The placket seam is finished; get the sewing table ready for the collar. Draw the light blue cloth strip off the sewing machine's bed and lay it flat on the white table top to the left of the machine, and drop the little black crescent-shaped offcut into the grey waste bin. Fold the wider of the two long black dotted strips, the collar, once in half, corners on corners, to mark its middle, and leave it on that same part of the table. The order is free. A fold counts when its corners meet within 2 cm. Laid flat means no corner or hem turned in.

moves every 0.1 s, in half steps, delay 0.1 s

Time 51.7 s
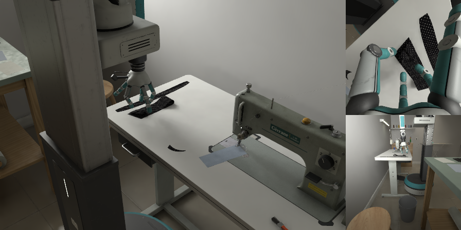C533 R466697575498600491571507570060t500461647i613463629m522531647r477531646l387463629e467533578

R517476508513504495500
R516476509513506498500
R514478508513506501500
R514482508510506501500
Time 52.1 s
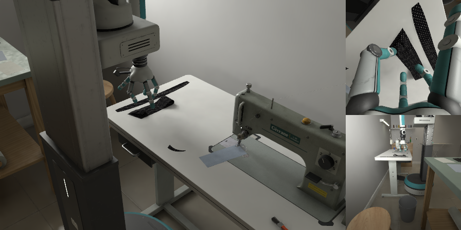C533 R470691578501600500574499568060t500461647i613463629m522531647r477531646l387463629e468527576

R509488505507504501500
R506490503506502500500
hold
hold
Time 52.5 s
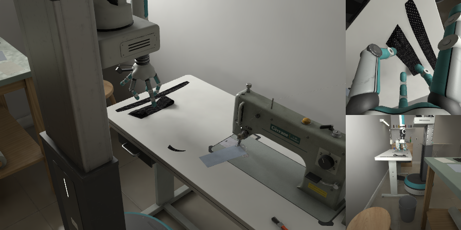C533 R472689580501600505575496566060t500461647i613463629m522531647r477531646l387463629e471525575

hold
hold
R503510506504502498500
R506524517510502495500
R511540529514500491500
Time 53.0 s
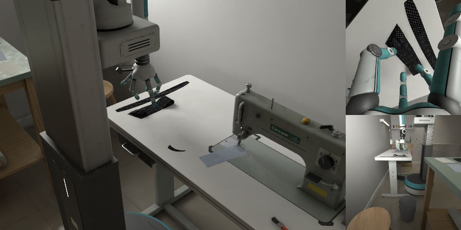C533 R472690580502600506576495565060t500461647i613463629m522531647r477531646l387463629e471526575

R512552534515500487500
R511552524512500487500
R507544510508500491500
R504530493
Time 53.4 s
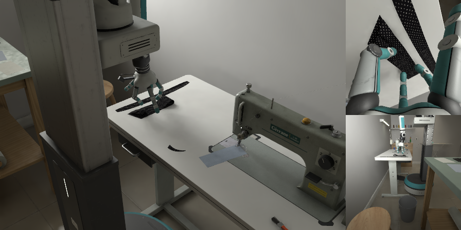C533 R475701587510598515575483564060t500461647i613463629m523531647r477531646l387463629e469537579

R502518480
R501508473
R501502470
R502500472
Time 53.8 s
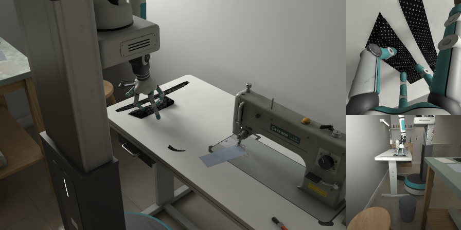C533 R475706584511598517575480564060t500461647i613463629m523531647r477531646l387463629e469543580

R502502474
R501504479
R500506486
hold
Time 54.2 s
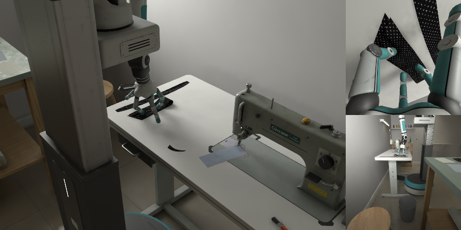C533 R476707579511598517575480564060t500462647i613463629m523531647r477531646l387463629e471544580

R501502496
hold
hold
R500484497500498503500t500497501
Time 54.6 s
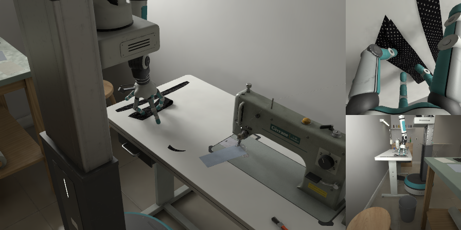C533 R476707579511598517575481563059t500464646i613463629m523531647r477531646l387463629e471544580

R501464496499498504500
R500446486496500507500
R498438476493500510500t500501500
R498446476492500509500t500501500
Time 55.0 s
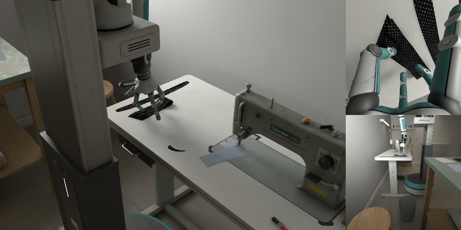C533 R476700577507599515575485564060t500461647i613463629m523531647r477531646l387463629e473537578

R498464482493498504500
R500482489
R500494494
hold
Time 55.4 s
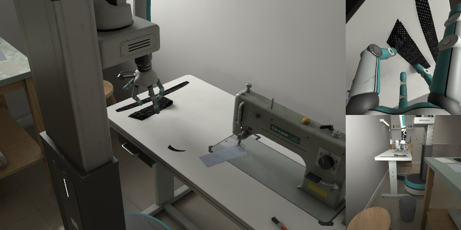C533 R475692573503599511575491566060t500462647i613463629m523531647r477531646l387463629e475528575

hold
Rt500497501i499501501m501502501r499502501l501500502
Rt500485504i492503507m509512504r491512504l507502507
Rt500468504i483506512m520527504r481527504l517506513
Rt500460501i477507515m526536500r476534501l524508516
Rt500466497i480506511m522531496r478531496l521507512
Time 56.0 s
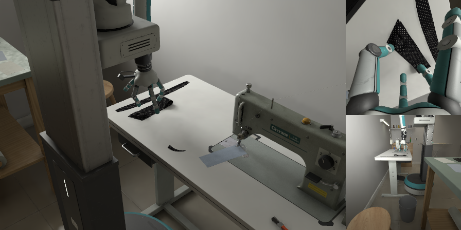C533 R475692573503599511575491566088t500447651i606466635m531542651r469542650l393465635e475528575

Rt500479496
Rt500487497
Rt500493498i498501501
hold
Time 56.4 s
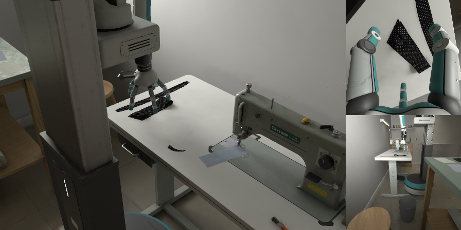C533 R475692573503599511575491566158t500412648i587472646m552572647r448572647l413472646e475528575

R501498496500498500500t500510500i496502501m498498500r502497500l504501501
R505496489500494500500t500513500i493502500m496495500r504494500l507502500
R514494480501484499500i490503500m495492500r505492500l510503500
R522492468501474496500t500508499i490503499m494491499r506492499l510503499
